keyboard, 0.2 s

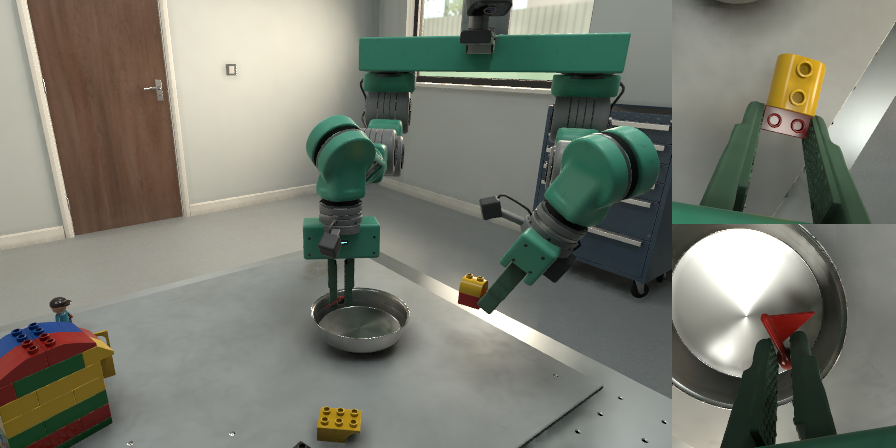R 8 361 629, 1 100 -6, -100 0 -6, 12. L 220 328 583, -38 88 27, 58 1 81, 31. Base. Camera 399, 0 34 94, 100 0 0

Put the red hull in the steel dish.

R> f13 w2 i2 x12 L> x31
